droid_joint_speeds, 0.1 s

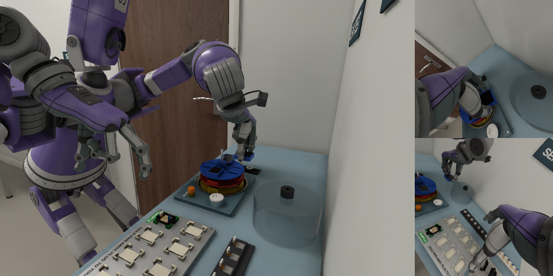R joints 97 65 -28 128 83 -97 33, 448 -231 1033, -1 0 -100, 94 35 0, 96, tips 15 -12 123, 24 105 124, 6 106 125, -10 40 67. L joints 148 5 -117 69 101 -109 144, 573 76 970, 0 0 -100, 1 -100 0, 33, tips 15 -21 124, 24 -69 125, 7 -70 125, -10 -43 56. Torso joints 326. Base. Camera 750 -446 1193, -46 83 -31, 88 48 -2

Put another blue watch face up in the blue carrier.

[-0.03, 0.02, 0.01, -0.03, 0.00, 0.03, -0.04, 0.00, 0.000, 0.000, 0.000, 0.000, 0.000, 0.000, 0.000, 0.000, 0.000, 0.000, 0.000, 0.000, -0.02, -0.04, 0.00, -0.07, 0.00, -0.01, -0.03, 0.81, 0.000, 0.000, 0.000, 0.000, 0.000, 0.000, 0.000, 0.000, 0.000, 0.000, 0.000, 0.000, 0.000, -0.099, 0.137, 0.00]
